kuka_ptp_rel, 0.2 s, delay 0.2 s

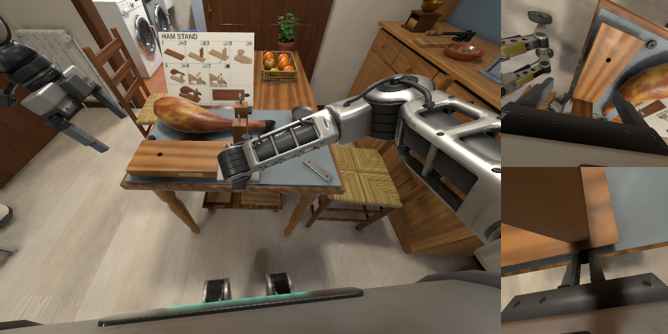R joints 80 11 -112 103 49 -77 110, 417 -5 806, 43 -5 -90, -11 -99 1, 16. L joints 70 61 -56 92 99 -97 -59, 459 295 997, 0 -34 -94, 100 0 0, 110. Torso joints 402. Base. Head -5 53. Camera 113 -7 1267, 60 -5 -80, -9 -100 0

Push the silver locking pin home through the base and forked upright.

R: PTP_REL {A1 -0.03, A2 0.02, A3 0.05, A4 0.02, A5 0.06, A6 -0.02, A7 -0.04}
R: GRIP(35.3)
